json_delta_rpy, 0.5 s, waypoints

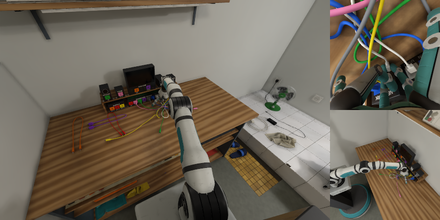R 851 -205 14, 30 -5 -95, 95 -10 31, 29, tips 0 28 100, 112 -36 129, 8 22 150, -12 11 150, -111 -36 130. Base. Camera 18 152 735, 67 -30 -68, -41 -91 0

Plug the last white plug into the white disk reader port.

{"arm": {"position": {"x": -2.0, "y": 0.7, "z": -7.1}, "rotation": {"roll": 0.4, "pitch": 0.7, "yaw": 0.0}, "grip": 0.20, "thumb": {"thumb_x": 0.0, "thumb_y": 0.0, "thumb_z": -0.8}, "index": {"index_x": -0.4, "index_y": 0.2, "index_z": 0.4}, "middle": {"middle_x": 9.1, "middle_y": -4.0, "middle_z": -4.4}, "ring": {"ring_x": -0.9, "ring_y": 1.7, "ring_z": -1.9}, "little": {"little_x": 0.8, "little_y": 0.4, "little_z": 0.1}}, "base": {"forward": 0.0, "left": 0.1, "turn_left": 0.0}}
